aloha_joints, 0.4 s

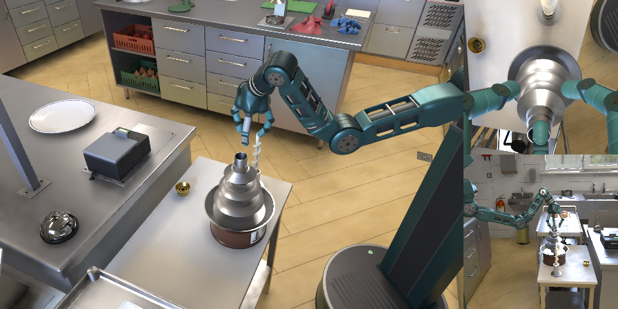R joints 17 60 83 -32 -107 -152, 594 -226 327, 3 -6 -100, -42 90 -7, 52, tips 0 -34 152, 30 17 152, -30 17 152. Torso joints 630. Base. Camera 919 497 881, -28 -73 -62, -94 34 2
[0.301, 1.050, 1.440, -0.564, -1.867, -2.650, 0.35, 0.000, -0.034, 0.152, 0.030, 0.017, 0.152, -0.030, 0.017, 0.152, 0.630, 0.000, 0.000, 0.000]

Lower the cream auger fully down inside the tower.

[0.468, 0.982, 1.529, -0.433, -1.880, -2.752, 0.36, 0.000, -0.035, 0.152, 0.030, 0.017, 0.152, -0.030, 0.017, 0.152, 0.630, 0.000, 0.000, 0.000]
